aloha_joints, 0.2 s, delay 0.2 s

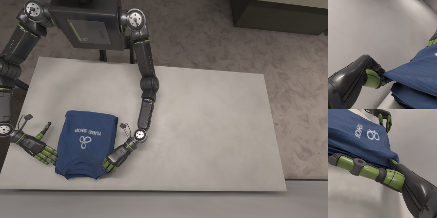R joints 61 39 -65 50 119 -51 -71, 632 -245 804, 15 22 -96, 53 81 27, 96, tips 122 2 32, 27 144 97, 3 154 101, -18 145 97, -40 121 88. L joints 50 15 -28 49 115 -37 -84, 720 84 916, 54 -57 -62, -42 46 -78, 1, tips 15 -34 125, 21 -50 126, 4 -49 127, -12 -47 121, -28 -49 109. Torso joints 385. Base. Camera 689 292 1740, -31 10 -95, 1 100 10
[0.877, 0.265, -0.486, 0.856, 2.001, -0.653, -1.467, 0.01, 0.015, -0.034, 0.125, 0.021, -0.050, 0.126, 0.004, -0.049, 0.127, -0.012, -0.047, 0.121, -0.028, -0.049, 0.109, 1.065, 0.672, -1.142, 0.870, 2.071, -0.891, -1.239, 1.00, 0.122, 0.002, 0.032, 0.027, 0.144, 0.097, 0.003, 0.154, 0.101, -0.018, 0.145, 0.097, -0.040, 0.121, 0.088, 0.385, 0.000, 0.000, 0.000]

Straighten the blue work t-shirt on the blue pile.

[0.890, 0.268, -0.520, 0.839, 1.970, -0.647, -1.431, 0.00, 0.016, -0.050, 0.120, 0.020, -0.043, 0.123, 0.005, -0.043, 0.124, -0.012, -0.047, 0.121, -0.028, -0.049, 0.109, 1.066, 0.671, -1.144, 0.869, 2.069, -0.892, -1.238, 1.00, 0.122, 0.002, 0.032, 0.027, 0.143, 0.097, 0.004, 0.153, 0.103, -0.018, 0.145, 0.098, -0.040, 0.122, 0.086, 0.385, 0.000, 0.000, 0.000]
